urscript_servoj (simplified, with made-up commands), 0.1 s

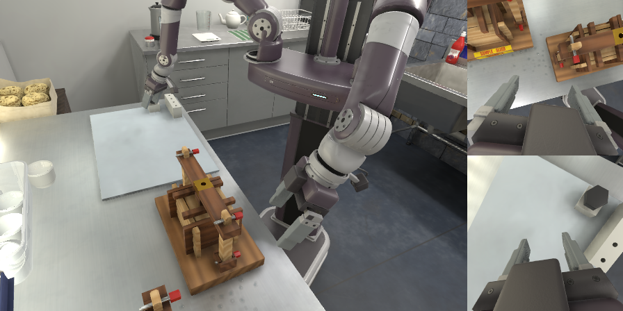R joints 69 47 30 91 -5 -14 14, 230 -621 114, 17 -40 -90, -97 -23 -8, 62. L joints 10 39 28 67 36 40 -89, 591 194 251, 25 -33 -91, -79 -61 0, 94. Torso joints 841. Base. Camera 964 335 673, -67 -46 -58, -59 81 4
right: servoj([1.2081, 0.8184, 0.5279, 1.5953, -0.0870, -0.2515, 0.2382])
right: rq_move(88)
left: servoj([0.1696, 0.6805, 0.4909, 1.1641, 0.6237, 0.6941, -1.5476])
left: rq_move(1)
set_torso([0.841])
set_base([0.000, 0.000, 0.0000])

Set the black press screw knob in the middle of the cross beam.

right: servoj([1.2616, 0.9597, 0.3311, 1.5189, -0.1278, 0.0135, 0.2805])
left: servoj([0.1701, 0.6732, 0.5354, 1.1242, 0.6212, 0.6966, -1.5448])
set_torso([0.845])
set_base([0.000, 0.000, -0.0001])
